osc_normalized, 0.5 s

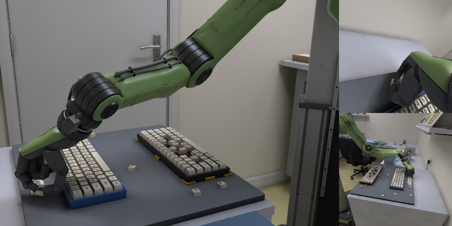R 500 -576 24, 12 -1 -99, 6 -100 2, 5, tips 18 31 107, 18 58 108, 6 44 69, -10 41 61. Base. Camera 1003 -131 364, -90 -33 -28, -35 94 1

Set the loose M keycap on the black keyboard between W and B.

[-0.014, 0.012, 0.089, -0.033, 0.012, 0.028, 0.94, 0.000, 0.000, 0.000, 0.000, 0.000, 0.000, 0.000, 0.000, 0.000, 0.000, 0.000, 0.000, 0.000, 0.000, 0.000]
